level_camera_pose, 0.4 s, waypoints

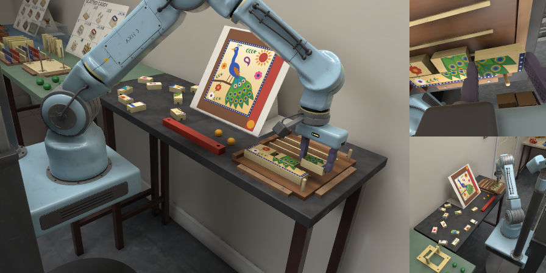R 250 383 691, 0 100 0, 68 0 -73, 55. Base. Camera 443, 2 45 90, 100 -4 0
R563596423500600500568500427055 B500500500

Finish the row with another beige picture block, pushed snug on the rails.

R562600422500600500568500427045
